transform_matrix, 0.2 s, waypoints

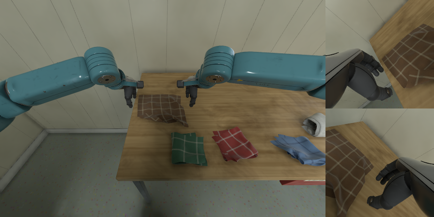R 589 -117 904, 0 0 -100, 100 1 0, 43, tips 15 18 124, 21 76 125, 4 76 125. L 587 131 902, 0 0 -100, -100 -1 0, 43, tips 15 -18 124, 21 -76 126, 4 -76 126. Base. Head 0 45. Camera 211 0 1227, 71 0 -71, 0 -100 0
right matrix: -0.005 1.000 0.001 0.589 1.000 0.005 -0.001 -0.117 -0.001 0.001 -1.000 0.904; gripper: 0.043; thumb: 0.015 0.018 0.124; index: 0.021 0.076 0.125; middle: 0.004 0.076 0.125
left matrix: 0.009 -1.000 -0.003 0.587 -1.000 -0.009 -0.003 0.131 0.003 0.003 -1.000 0.902; gripper: 0.043; thumb: 0.015 -0.018 0.124; index: 0.021 -0.076 0.126; middle: 0.004 -0.076 0.126
base: 0.000 0.000 0.000
head: 0.000 0.784

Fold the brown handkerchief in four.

right matrix: 0.001 1.000 0.005 0.624 1.000 -0.001 0.000 -0.092 0.000 0.005 -1.000 0.872; thumb: 0.016 0.018 0.124; index: 0.021 0.075 0.125
left matrix: 0.001 -1.000 0.001 0.618 -1.000 -0.001 -0.004 0.111 0.004 -0.001 -1.000 0.870; gripper: 0.042; thumb: 0.016 -0.018 0.124; index: 0.021 -0.075 0.125
head: -0.006 0.786
